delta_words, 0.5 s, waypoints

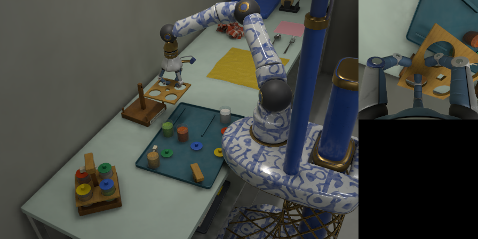R -88 954 1408, 1 100 0, -47 0 -88, 28, tips 0 -23 131, 20 10 131, -19 10 131. Base. Camera 1927, -4 63 77, 100 7 0

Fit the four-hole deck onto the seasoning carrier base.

R left 104 up 44 away 35 cw 3 tipleft 1 close 15t500512494i481492488m519492488
